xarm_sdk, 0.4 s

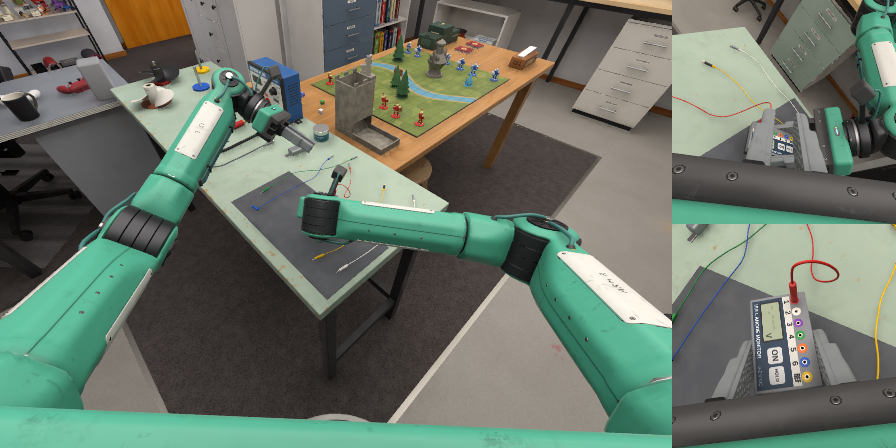R 652 51 55, 74 4 -67, -10 -98 -16, 55. L 719 90 200, -26 -84 -48, -93 7 36, 18. Camera 135 3 590, 66 2 -75, 4 -100 0
right.set_servo_cartesian([651.6, 51.1, 54.9, -166.3, -46.1, -15.8])
right.set_gripper_position(422)
left.set_servo_cartesian([719.0, 90.5, 200.1, 142.8, -53.0, -63.4])
left.set_gripper_position(141)

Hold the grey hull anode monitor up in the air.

right.set_servo_cartesian([651.7, 59.6, 32.9, -179.9, -46.7, -18.3])
right.set_gripper_position(346)
left.set_servo_cartesian([719.0, 91.0, 200.0, 142.8, -52.9, -63.4])
